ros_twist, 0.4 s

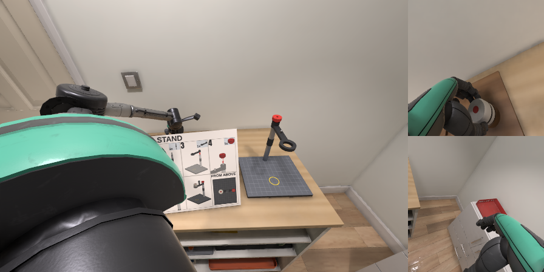R 386 -299 388, 0 0 -100, 100 0 0, 96, tips 15 -12 123, 21 106 124, 4 106 125, -13 107 122, -28 104 102. L 372 687 66, 0 1 -100, -39 -92 -1, 43, tips 15 -16 125, 24 -74 126, 6 -74 125, -10 -40 65, -22 -39 58. Base. Head 52 36. Camera 78 69 591, 47 63 -61, 78 -62 -4

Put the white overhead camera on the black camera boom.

right_twist: {linear: {x: 0.000, y: 0.000, z: 0.000}, angular: {x: 0.00, y: 0.00, z: 0.00}}
right_gripper: {position: 0.096}
right_thumb: {thumb_x: 0.000, thumb_y: 0.000, thumb_z: 0.000}
right_index: {index_x: 0.000, index_y: 0.000, index_z: 0.000}
right_middle: {middle_x: 0.000, middle_y: 0.000, middle_z: 0.000}
right_ring: {ring_x: 0.000, ring_y: 0.000, ring_z: 0.000}
right_little: {little_x: 0.000, little_y: 0.000, little_z: 0.000}
left_twist: {linear: {x: 0.007, y: -0.011, z: 0.086}, angular: {x: 0.00, y: 0.00, z: 0.00}}
left_gripper: {position: 0.027}
left_thumb: {thumb_x: 0.001, thumb_y: -0.011, thumb_z: -0.004}
left_index: {index_x: -0.001, index_y: 0.011, index_z: -0.003}
left_middle: {middle_x: 0.000, middle_y: 0.012, middle_z: -0.003}
left_ring: {ring_x: 0.000, ring_y: 0.000, ring_z: -0.007}
left_little: {little_x: 0.001, little_y: -0.002, little_z: -0.006}
cmd_vel: {linear: {x: 0.000, y: 0.000}, angular: {z: 0.000}}
head: {pan: 0.00, tilt: 0.00}
